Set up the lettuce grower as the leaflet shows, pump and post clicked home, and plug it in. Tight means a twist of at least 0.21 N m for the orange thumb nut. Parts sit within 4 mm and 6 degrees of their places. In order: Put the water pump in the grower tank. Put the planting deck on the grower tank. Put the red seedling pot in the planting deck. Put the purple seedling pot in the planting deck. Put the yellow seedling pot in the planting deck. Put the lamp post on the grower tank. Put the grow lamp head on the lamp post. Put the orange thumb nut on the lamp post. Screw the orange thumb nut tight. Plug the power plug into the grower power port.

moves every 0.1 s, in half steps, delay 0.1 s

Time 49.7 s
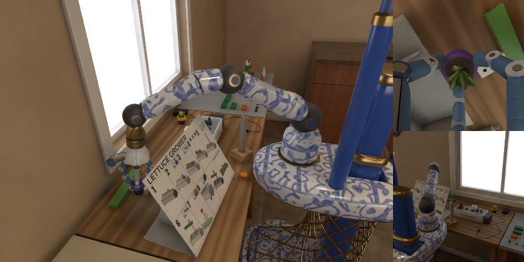C531 R446653432490599491478506597044t500472646i526515646m473516646e526575463

B499453498
B500463499
B500476499
B500489500
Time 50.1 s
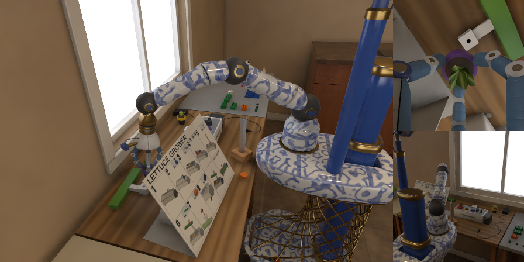C531 R452652451489599491478507597044t500472646i526515646m473516646e532575483

hold
hold
hold
hold
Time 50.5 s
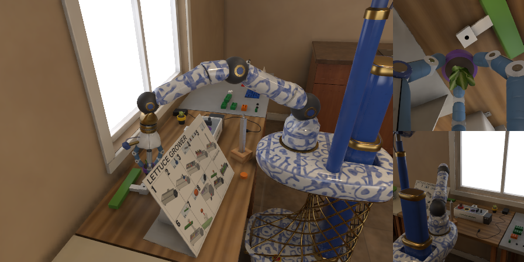C531 R452653452490599491478507597044t500472646i526515646m473516646e533575486

hold
R500500500
hold
hold
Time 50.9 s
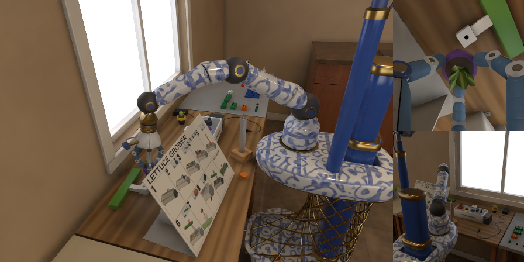C531 R452653452490599491478507597044t500472646i526515646m473516646e533575486

R506496510500502500500
R514492524500504500500
R529484545500506500500
R541478564500510500500
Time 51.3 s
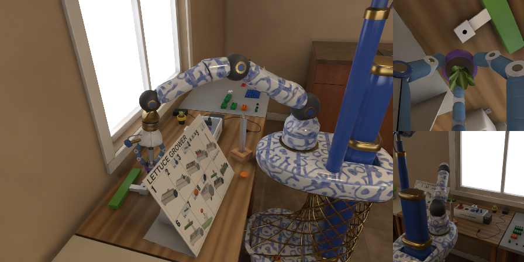C531 R454652455489599491480506598044t500472646i526515646m473516646e535572487

R552474583500514500500
R557472592499514498500
R561470594501514497500
R561470594501516497500
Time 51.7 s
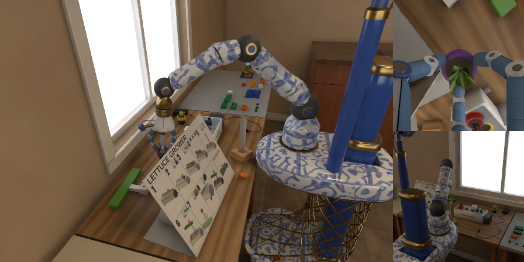C531 R465647473488599492489507599044t500472646i526515646m473516646e545559496

R560470597501516497500
R560470597499516498500
R560468597500516500500
R562470596502514499500m514490495
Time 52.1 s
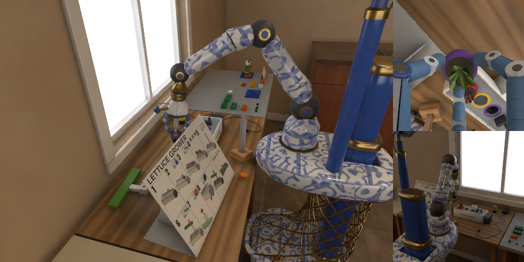C531 R478640494487599493501507600044t500472646i526515646m473516646e558548503

R561474594501514497500
R559480595501516497500
R558494593501516497500
R556510590500514500500e534490522
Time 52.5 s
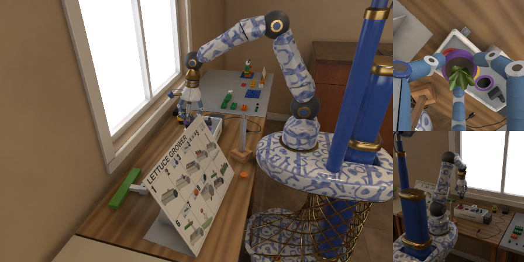C531 R490636514487599495512506599044t500472646i526515646m473516647e571542507

R554530587500514500500
R553544585502516499500
R548550576502514499500
R541546564500512500500
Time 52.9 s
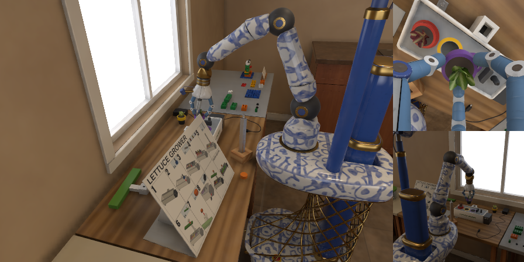C531 R502643532487599497523506597044t500472646i526515646m473516647e576540511

R529534545500508500500
R518520526
R510510513502502499500
hold
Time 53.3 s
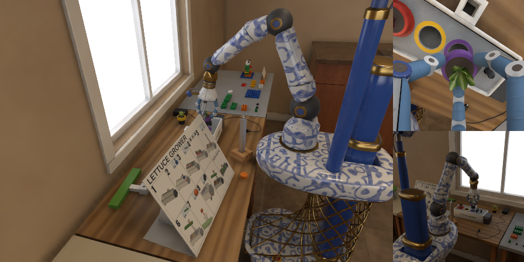C531 R507649541486599497528507596044t500472646i526515646m473516647e576541515

hold
hold
hold
R498510497502500499500
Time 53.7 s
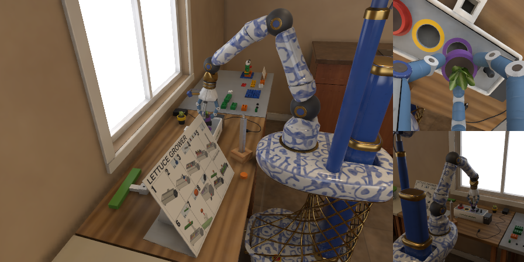C531 R507650541486599498528506596044t500472646i526515646m473516647e576541515

R496524493505500497500
R496536493
R498540497503500498500
R500540500
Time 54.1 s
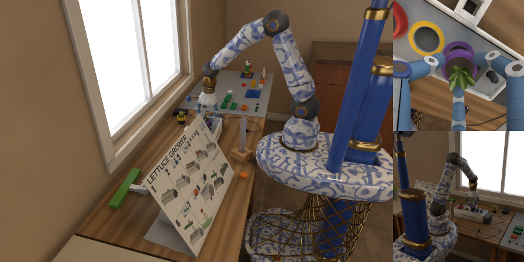C531 R506655540488599500528504596044t500472646i526515646m473516647e573542516

R500534500
R502524499
R500514500
hold
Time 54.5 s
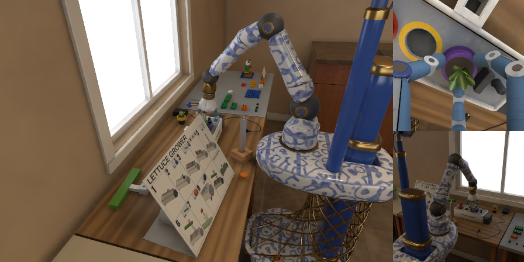C531 R507662540489599501528503596044t500472646i526515646m473516647e570545517

hold
hold
R500500500t500508498i490494497m511492496
R500502500t500503499i497498499m504497499
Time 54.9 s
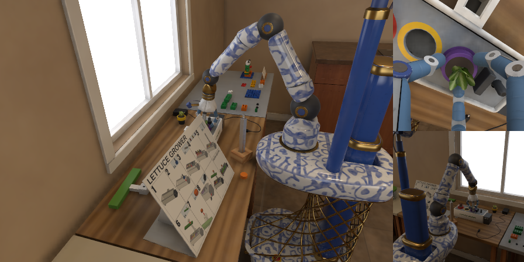C531 R506662540488599501528503596044t500472646i526515646m473516647e569545518

R500500500t500499500i501500500m500501500
R500496500i501501500m499501500
R500492500t500499500i501501500m498501500
R500486500t500498500i502501500m498501500
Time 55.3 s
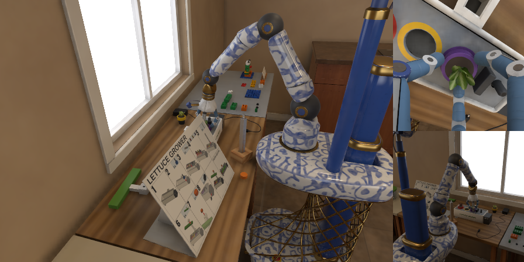C531 R506662540488599501528503596047t500470647i528516646m472517647e569545518

R500476500t500493500i505503500m496502500
R500466500t500490500i508504500m493504500
R500456500i506503500m495503500
R500448500
